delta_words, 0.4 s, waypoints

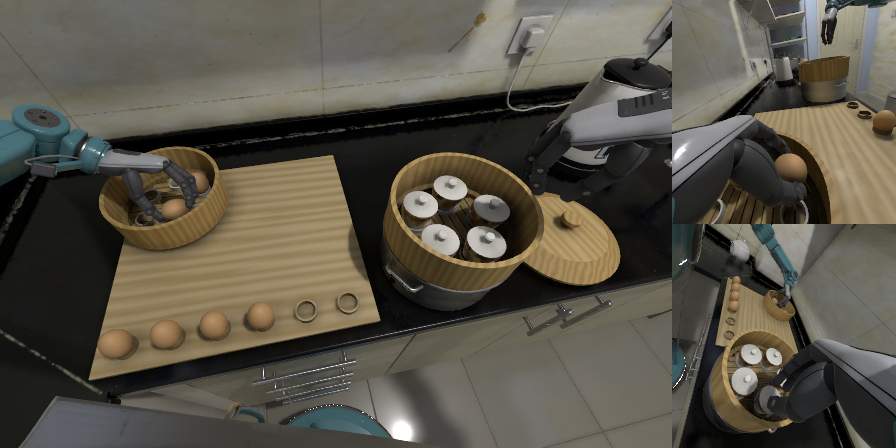R 282 284 260, 0 100 1, -88 0 47, 18, tips 15 30 124, 21 64 125, 4 63 125. L -313 452 365, 36 84 -41, -83 9 -54, 43, tips 15 -16 124, 21 -71 125, 3 -76 125. Base. Head 6 54. Camera 533, 0 81 58, 100 0 0

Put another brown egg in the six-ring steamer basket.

R right 0 close 1t501500500i500500500m500499500 L right 3 up 54 near 4 close 15t501484498i500510498m500506499 B500500500
